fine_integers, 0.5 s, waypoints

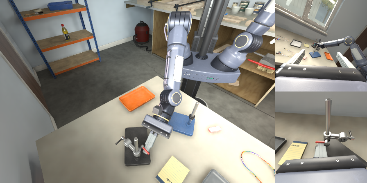R 775 -211 51, 84 -21 -50, -24 -97 0, 0. L 345 232 297, 65 -76 -7, -69 -62 38, 110. Camera 981 -163 550, -69 -25 -68, -31 95 -3
77510,-21050,5123,25988,-3162,14973,0,34541,23220,29676,17994,-4368,13982,11000

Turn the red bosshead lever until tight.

78727,-19694,6914,25499,-4290,14648,6,34555,23272,29662,17992,-4377,13993,11000
